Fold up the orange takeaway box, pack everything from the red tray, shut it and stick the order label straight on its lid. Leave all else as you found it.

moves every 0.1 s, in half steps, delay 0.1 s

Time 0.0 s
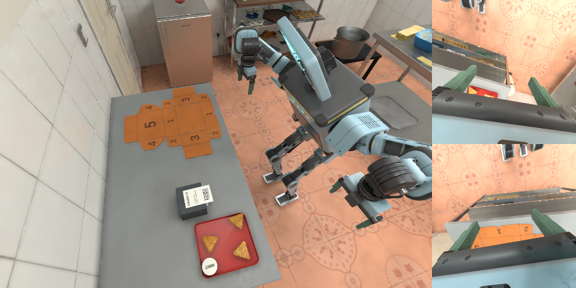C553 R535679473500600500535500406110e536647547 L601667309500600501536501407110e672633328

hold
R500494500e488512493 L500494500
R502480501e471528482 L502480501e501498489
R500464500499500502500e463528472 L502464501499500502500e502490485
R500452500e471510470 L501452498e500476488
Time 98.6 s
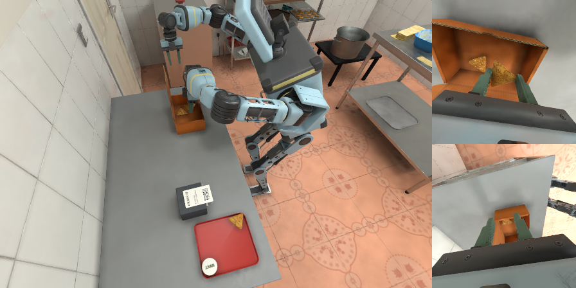C553 R440677521505598479597500524040e500636577 L462702461484599496521500402050e506637395

L486562586502498501500e483538587
L492596546e486554554
L495612513
L498590499
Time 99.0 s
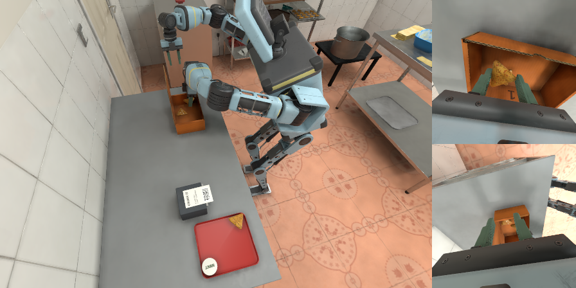C553 R440678521505598479597500524040e500637577 L459714480484599496524499403050e502645415

L499556497
L501524498
hold
hold
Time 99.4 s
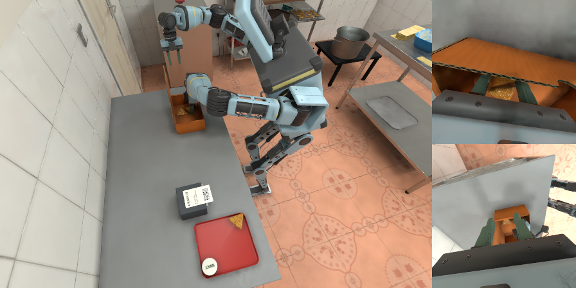C553 R440677521505598479597500524040e500637577 L459727479483599496524500403050e501652416

hold
L500500500
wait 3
L500500500500500500520
hold
hold
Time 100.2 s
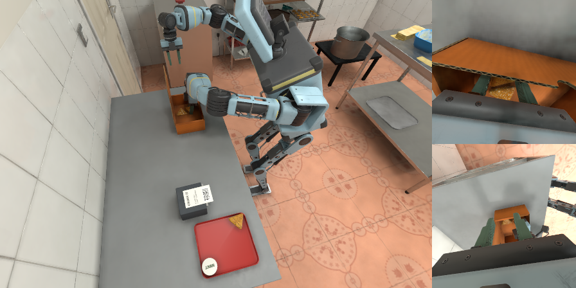C553 R440678521505598479597500524040e500637577 L459727479483599496523500403052e501652416

hold
L498490499
L499464497
L501430498
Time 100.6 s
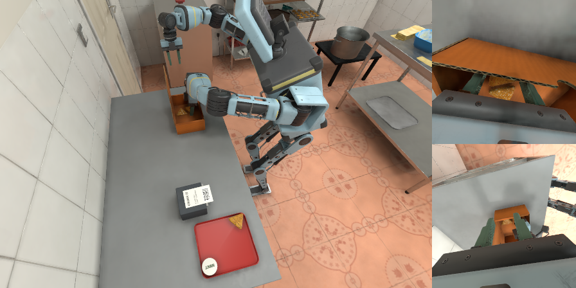C553 R440678521505598479597500524040e500637577 L459727479483599496523500403070e501652416

L501400498e509442496
L504392484500496500500
L517412450500488500500
L529444415500480500500
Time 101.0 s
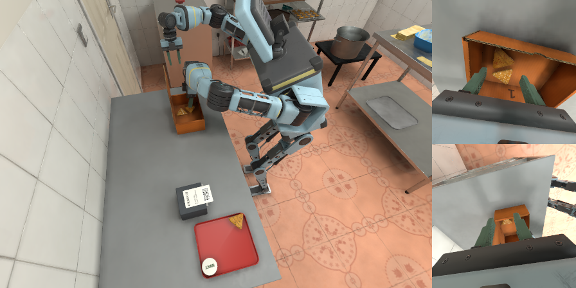C553 R440677521505598479597500524040e500637577 L459708478483599496524500403070e503641413

L537474393500474500500
L541494381500472500510e529476390
L543502378498472499500e538478391
L545502379498472499500e543486394
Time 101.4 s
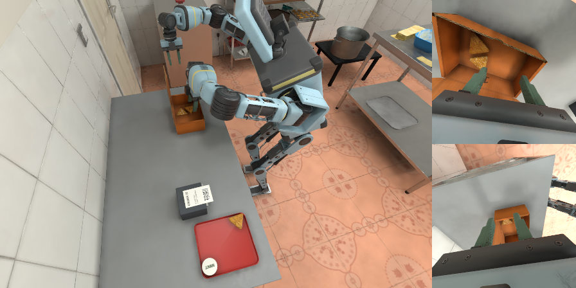C553 R440678521505598479597500524040e500637577 L467700457484598493541501409072e507634392

L545504379501474498500e551494393
L543504378501474498500e557500399
L543504378498474499500e565504401
L543504378498476499500e573506406
